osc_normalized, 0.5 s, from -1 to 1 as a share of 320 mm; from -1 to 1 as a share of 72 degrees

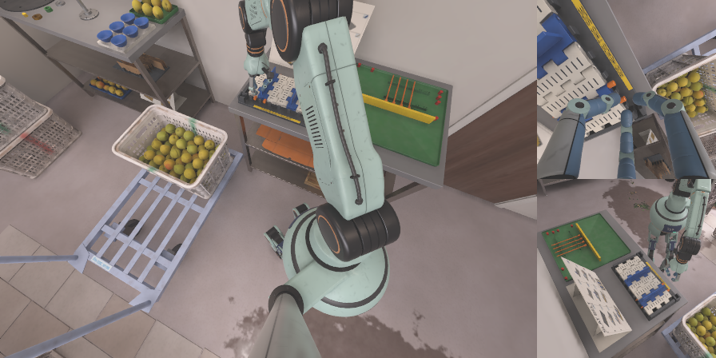R 582 -141 925, 0 0 -100, 48 88 0, 22, tips 0 -19 146, 17 10 147, -16 9 146. Base. Head -34 68. Camera 21 179 1481, 32 -21 -92, -55 -83 0

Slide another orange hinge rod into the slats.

[0.000, 0.000, 0.000, 0.000, 0.000, 0.000, 0.70, 0.000, 0.000, 0.000, 0.000, 0.000, 0.000, 0.000, 0.000, 0.000, 0.031, -0.065, -0.105, 0.000, 0.000]
